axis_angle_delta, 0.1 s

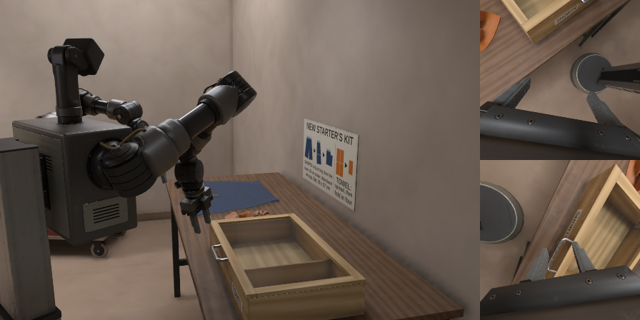R 432 -73 196, 29 8 -95, 93 20 30, 47. L 452 244 273, 6 -34 -94, -99 -17 0, 110. Base. Camera -429 -1138 717, 68 70 -22, 72 -70 -1

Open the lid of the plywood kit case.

right position: -0.3 -1.0 -0.9; rotation: 0.15 -0.13 -0.98 9.0; gripper: 4.4
left position: 0.0 0.0 0.0
base: 0.0 0.0 0.0
